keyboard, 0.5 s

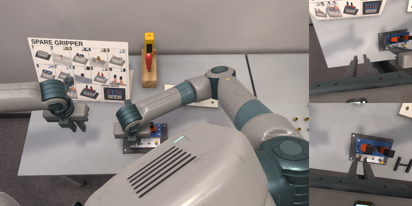R -72 973 303, 0 100 1, 100 0 3, 21. L -271 844 315, 0 100 1, 100 0 2, 23. Base. Camera 1053, 1 90 44, 100 -1 0

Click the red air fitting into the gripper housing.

R> d107 r12 w12 L> d1
